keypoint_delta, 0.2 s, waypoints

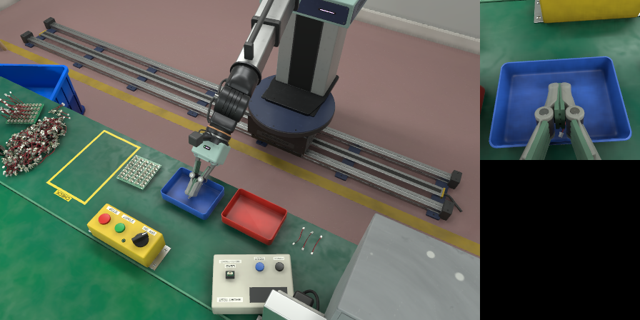R -114 763 524, -42 60 -68, -85 0 52, 0. Camera 786, 0 78 63, 100 0 0

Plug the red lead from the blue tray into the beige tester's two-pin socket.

R497502502500500500500500500
